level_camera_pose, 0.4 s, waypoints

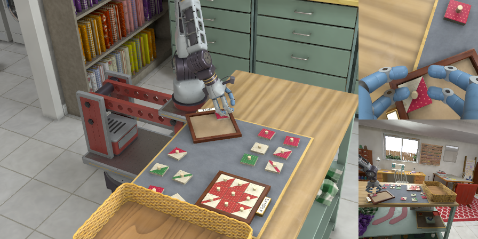R 141 1100 1671, 46 89 -8, -18 1 -98, 28, tips 18 -22 131, 18 22 131, -18 22 130, -18 -22 131. Base. Camera 1154, -3 56 83, 100 6 0
R535775668546589492482501402028t500500500i500500500m500500500r500500500 B500500500

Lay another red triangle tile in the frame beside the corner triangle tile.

R561774637547588498495501400027t500501500i500501500
